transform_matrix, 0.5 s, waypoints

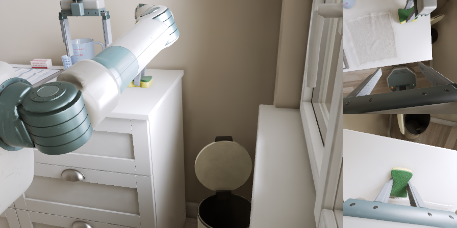R 800 -121 873, 0 19 -98, -100 -3 -1, 46. L 571 -45 1038, 0 0 -100, 0 -100 0, 128. Camera -414 -595 1292, 88 25 -40, 26 -97 -4
right matrix: 0.032 -0.999 0.003 0.800 -0.982 -0.031 0.189 -0.121 -0.189 -0.009 -0.982 0.873; gripper: 0.046
left matrix: 1.000 0.001 -0.002 0.571 0.001 -1.000 0.001 -0.045 -0.002 -0.001 -1.000 1.038; gripper: 0.128

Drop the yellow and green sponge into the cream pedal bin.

right matrix: 0.032 -0.999 0.004 0.797 -0.982 -0.031 0.188 -0.135 -0.188 -0.010 -0.982 0.921; gripper: 0.044
left matrix: 1.000 0.001 -0.001 0.571 0.001 -1.000 0.000 -0.045 -0.001 0.000 -1.000 1.038
